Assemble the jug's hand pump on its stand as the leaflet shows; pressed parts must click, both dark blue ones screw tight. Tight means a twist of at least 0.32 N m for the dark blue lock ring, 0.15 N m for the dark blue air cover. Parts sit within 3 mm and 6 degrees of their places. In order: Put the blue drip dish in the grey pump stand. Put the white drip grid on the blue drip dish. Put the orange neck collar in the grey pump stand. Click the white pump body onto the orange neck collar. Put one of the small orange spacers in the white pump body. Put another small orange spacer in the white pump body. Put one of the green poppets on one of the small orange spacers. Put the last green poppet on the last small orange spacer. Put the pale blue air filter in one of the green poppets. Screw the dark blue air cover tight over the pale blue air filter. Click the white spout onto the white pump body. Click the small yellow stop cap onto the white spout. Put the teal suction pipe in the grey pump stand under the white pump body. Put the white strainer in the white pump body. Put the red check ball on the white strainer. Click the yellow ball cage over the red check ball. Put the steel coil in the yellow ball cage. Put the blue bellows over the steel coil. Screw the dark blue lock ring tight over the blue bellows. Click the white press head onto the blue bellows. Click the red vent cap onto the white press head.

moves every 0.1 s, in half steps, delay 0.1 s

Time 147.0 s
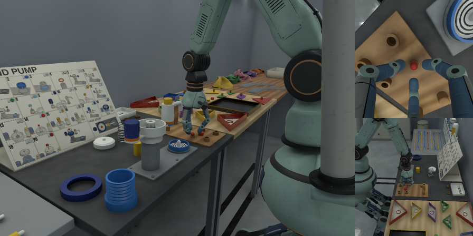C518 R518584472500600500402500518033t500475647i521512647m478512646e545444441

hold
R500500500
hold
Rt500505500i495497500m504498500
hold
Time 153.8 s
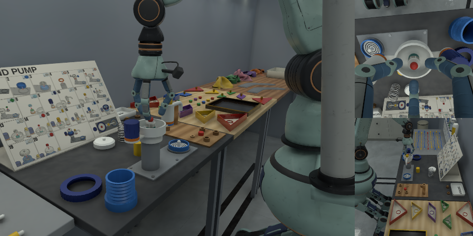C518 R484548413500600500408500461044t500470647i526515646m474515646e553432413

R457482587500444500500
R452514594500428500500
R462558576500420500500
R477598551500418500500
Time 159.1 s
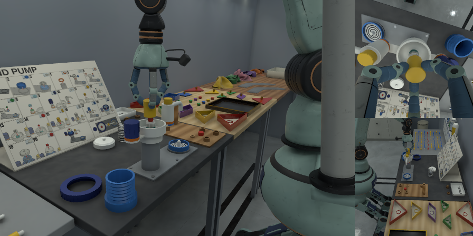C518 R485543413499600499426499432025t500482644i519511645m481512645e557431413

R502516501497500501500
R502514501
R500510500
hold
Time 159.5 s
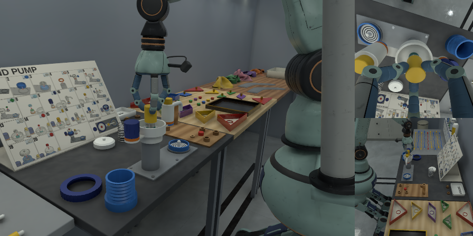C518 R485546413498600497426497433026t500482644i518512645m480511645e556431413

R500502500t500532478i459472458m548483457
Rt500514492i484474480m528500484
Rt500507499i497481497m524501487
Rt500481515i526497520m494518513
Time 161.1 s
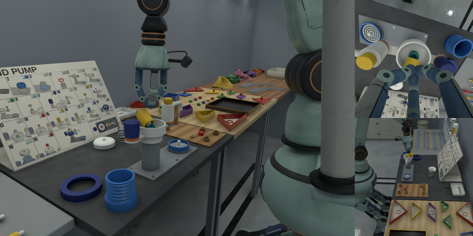C518 R485542413498600497426497433000t500495647i505506646m491504647e558430413

hold
Rt500504498i498496498m506498497
hold
R499498502498500499500
R494492506494492492500t500498499i503499499m501501498
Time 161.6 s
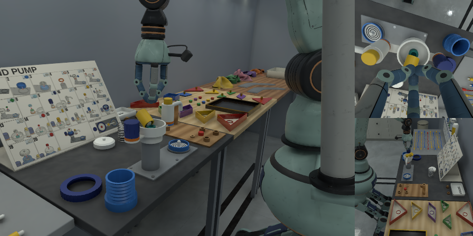C518 R485539413498600497426497432000t500495647i505507646m491504647e560430413

R486488510487484483500t500485501i513504501m491506500
R478494516478476476500t500477500i520508501m484510500
R472502522471470474500t500479500i518509501m484510501
R469508524467468472500i511506500
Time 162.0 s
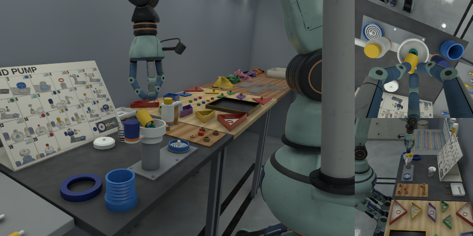C518 R483538415510599488434498425020t500482647i515509646m485509647e552433415

R472512522464470474500t500496500i504502500m496503500
R474516521461472477500
R474516521459472478500
R474520521458474482500
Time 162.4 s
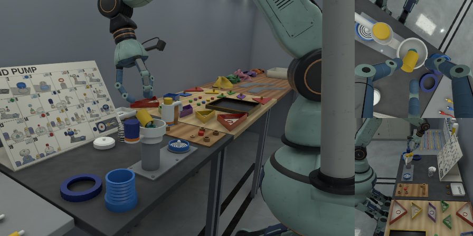C518 R477539419534588468452487413043t500470647i525515647m475515647e532445422

R477524520459476484500
R486528512466482487500
R494532504479492493500
R500522500492496498500
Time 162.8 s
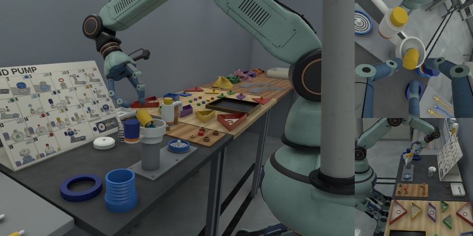C518 R473544423552571451464466413043t500470647i525515647m475515647e516463430

R501506498498498499500
hold
hold
R508516496
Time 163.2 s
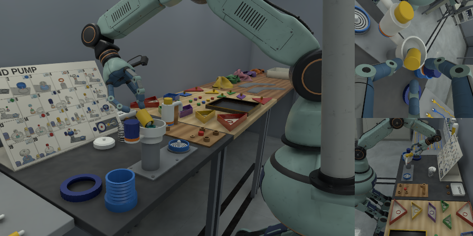C518 R473546423553568450466463414043t500470647i525515647m475515647e514466430

R514530490
R518528483
R518520483
R511512491
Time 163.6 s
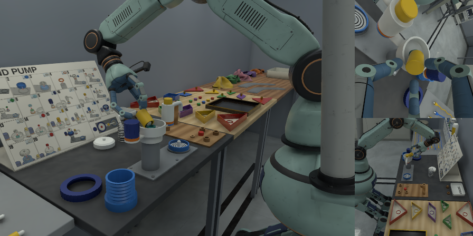C518 R476551421553568450466463414043t500470647i525515647m475515647e514465430

hold
R500500500
hold
Rt500506500i496497500m505497500
hold
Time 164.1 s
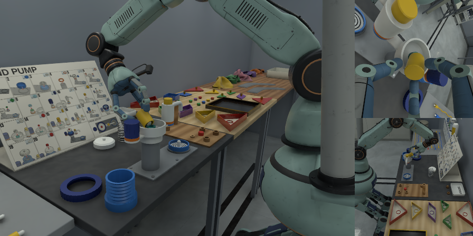C518 R477553419553568450466463414043t500470647i525515647m475515647e515464430

Rt500506500i496497500m505497500
Rt500506500i496498500m505497500
Rt500506500i495498500m505497500
Rt500502499i499499499m502499499
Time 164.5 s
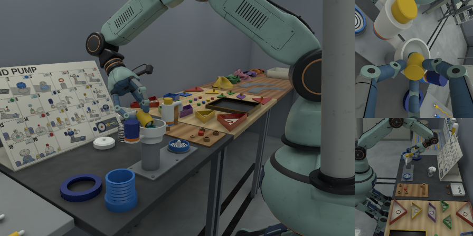C518 R477553419553568450466463414031t500477647i521512647m480512647e515464430

Rt500506497i492495496m508495496
Rt500510495i486491493m514491492
Rt500514494i483490492m517490491
Rt500513494i483490492
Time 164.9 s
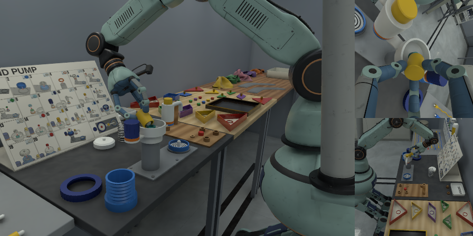C518 R477553419553568450466463414028t500479647i520512646m482511647e515464430

hold
hold
R499498502
R499496504
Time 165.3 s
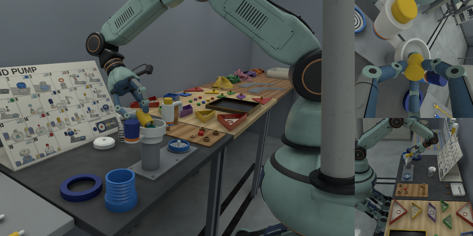C518 R477553419553568450466463414027t500479646i520511646m482511646e515464430

R498494506
R498494506
R499494502505500504500
R503494497508500509500
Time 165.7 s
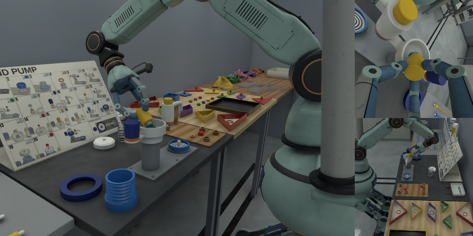C518 R477551420553568450466463414027t500479646i520511646m482511646e515464430

R506492494511500512500
R506492494516500516500
R509492492517500518500
R509492490518500521500
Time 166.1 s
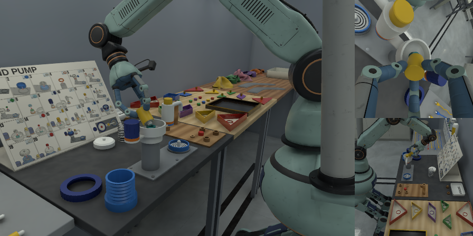C518 R477550420547577456469468411027t500479646i520511646m482511646e520457427

R509492490519500519500
R509492490519500519500
R509494490518500521500
R509494490518500521500
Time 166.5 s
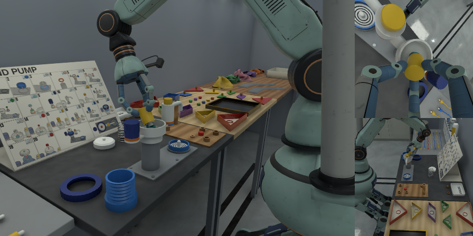C518 R479549418534588467473476407027t500479646i520511646m482511646e529447422

R511494493518500516500
R508496494513500513500
R503498497506500508500
hold
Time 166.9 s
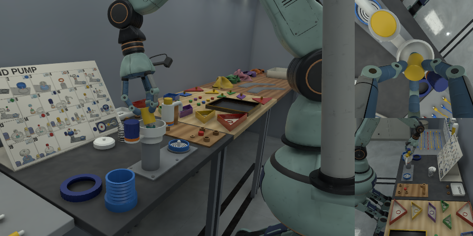C518 R481548416522595479475484404027t500479646i520511646m482511646e538440418

hold
R504502495509500505500
R507502492515500511500
R508500490517500514500
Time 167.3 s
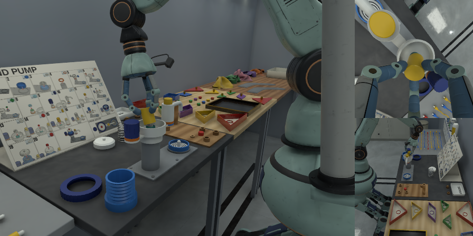C518 R481548416519596482476487404027t500479646i520511646m482511646e540439417

R508500490518500514500
R507500492518500514500
R507498492517500514500
R507500492517500514500
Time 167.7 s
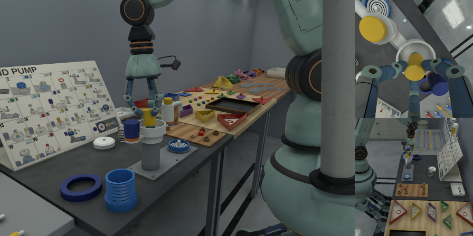C518 R482549414509599495476497403027t500479646i520511646m482511646e547435414

R506502494515500513500
R504500495511500510500
R504500495506500506500
R501500496503500503500
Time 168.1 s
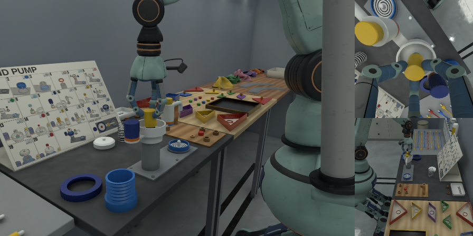C518 R483549413499600506476506403027t500479646i520511646m482511646e552432412

R500500500
hold
hold
R504500501499500504500
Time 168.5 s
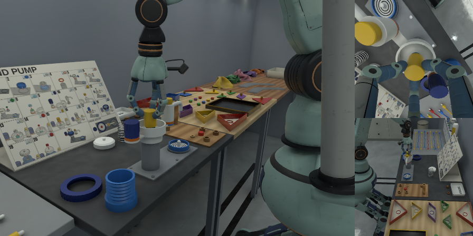C518 R484549413498600507476507403027t500479646i520511646m482511646e553432412

R506502502499500510500
R504506501
R501510503
hold
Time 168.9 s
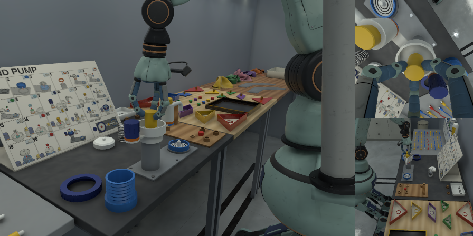C518 R484550413493600507476505403027t500479646i520511646m482511646e555431412

R500502500
hold
hold
R500508500
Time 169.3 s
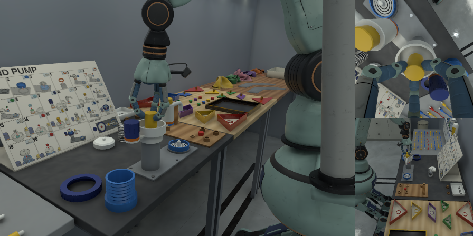C518 R484550413493600507476505403027t500479646i520511646m482511646e555431412

R500514500
R500510500
hold
hold
Rt500515493i479488488m520489489
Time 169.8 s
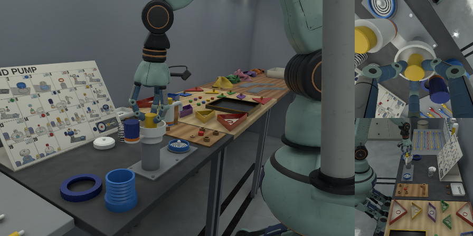C518 R484552413493600507476505403027t500480646i520511646m482511646e554432412

Rt500524487i468482478m530482479
R500508500t500529483i464479472m535479473
R500516500t500529482m535479472
R500522500
R500526500t500529482
R500524500i465480474
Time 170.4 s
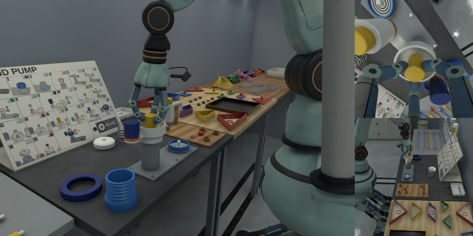C518 R484553413493600507476505403026t500480645i519511645m483511645e553432412

hold
R500514500
R500504500
R500504500
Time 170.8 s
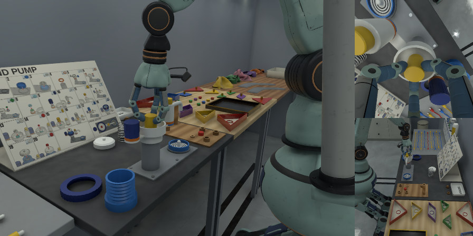C518 R484553413493600507476505403026t500480645i519511645m483510645e553432412

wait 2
Rt500516493i480489490m520488489
Rt500499500i499500500m501500500
Rt500498500i501501500m499501500
Rt500496500i503502500m497502500
R499504502t500490500i509505500m491505500
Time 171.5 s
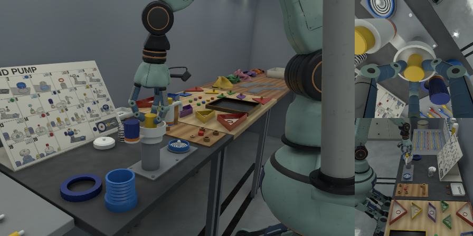C518 R484553413493600507476505403030t500478646i521512646m481511646e553432412

Rt500486500i513507500m487507500
Rt500490501i509505501m490506501
Ri504502501m495503501
hold
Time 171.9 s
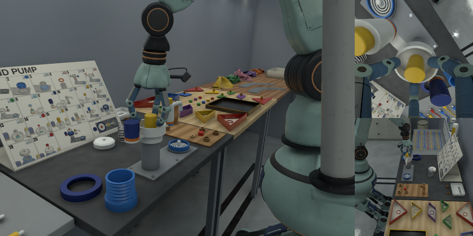C518 R484553413494600507476505403055t500465646i531518646m470518646e553432412

hold
R500490500
R500474500
R497458503
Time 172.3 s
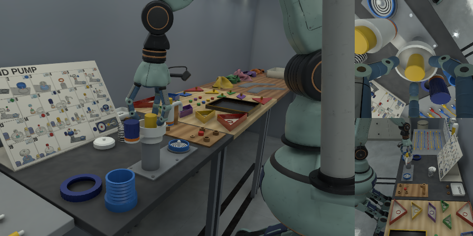C518 R484552413493600507476505403057t500464647i532518647m469519647e553432412

R494446511
R481454534498506499500
R462484565496514499500
R449514586497520497500
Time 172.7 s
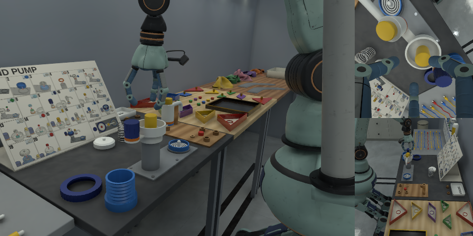C518 R481542418494600506473504404057t500464647i532518647m469519647e558430413

R447536592497524497500
R449546591496526499500
R449550593496526499500
R447552592496526499500
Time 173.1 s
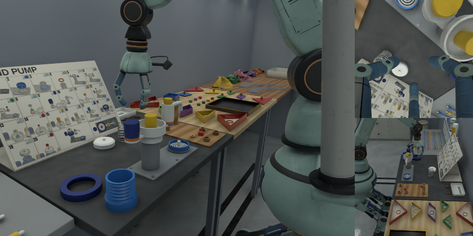C518 R468551441497600503454501411057t500464647i532518647m469519647e540440421

R448552588497526497500
R452552583499524497500
R456554576498520499500
R466550558498514499500
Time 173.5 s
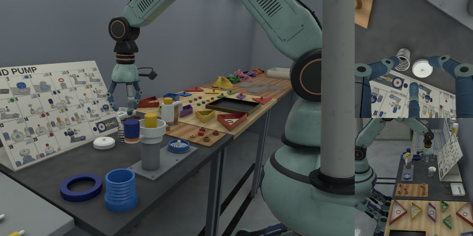C518 R459561458500600500440500420057t500464647i532518647m469519647e529450429

R481542534
R491528514502502501500
R498512506
hold
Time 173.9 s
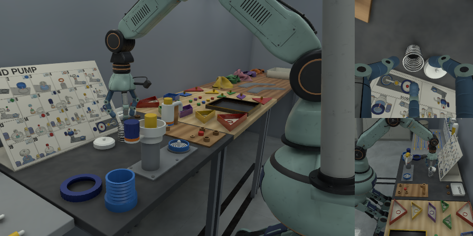C518 R455569464501600500436500423057t500464647i532518647m469519647e522459435

hold
hold
R498518499
R498536499
R498544499
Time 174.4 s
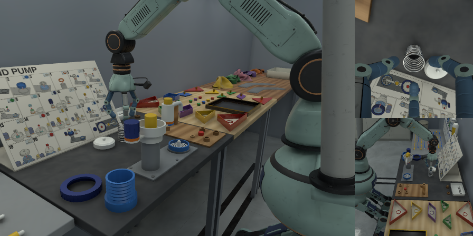C518 R455570464500600500436500423057t500464647i532518647m469519647e521460435

R500540500
R500524500
hold
hold
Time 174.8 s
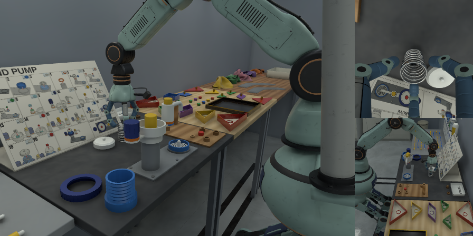C518 R455578464500600500436500423057t500464647i532518647m469519647e518463436

hold
R500500500t500505500i495498500m504497500
R500502500
Rt500505500i496498500m505497500
Rt500505500i496497500m505497500
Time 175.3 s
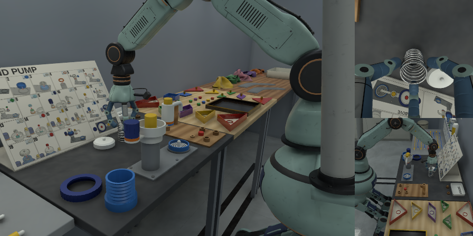C518 R455578464500600500436500423049t500468647i528517647m472516647e518463436

Rt500505500i496497500m505497500
R500498500t500501500i499499500m505497500
R500486500t500506498i493496497m508496497
R503468497t500512495i484491493m515491493
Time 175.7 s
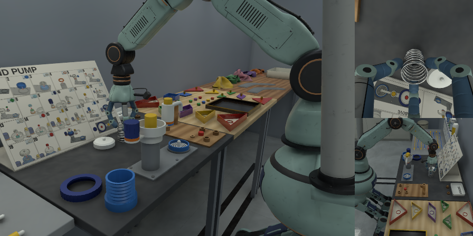C518 R455578464500600500436500423044t500470647i527515647m475514647e518463436

R508442488500504500500t500518493i478488490m520488490
R514422475500510500500
R525414456500514500500
R536414436500518500500i480489491m519488490
